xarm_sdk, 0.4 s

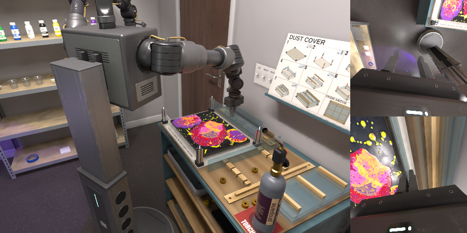R 643 -297 930, 0 0 -100, 87 -50 0, 4. L 452 301 1304, 0 0 -100, -60 -80 0, 50. Base. Camera -528 -733 1588, 70 53 -48, 58 -81 -3
right.set_servo_cartesian([643.1, -296.7, 929.8, -179.9, 0.1, 59.9])
right.set_gripper_position(32)
left.set_servo_cartesian([451.5, 301.0, 1303.7, -180.0, 0.0, -36.7])
left.set_gripper_position(386)
base.move(0.0, 0.0, 0.0)

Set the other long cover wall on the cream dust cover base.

right.set_servo_cartesian([643.0, -296.5, 930.0, -180.0, 0.0, 59.9])
right.set_gripper_position(171)
base.move(0.2, 0.0, 0.0)
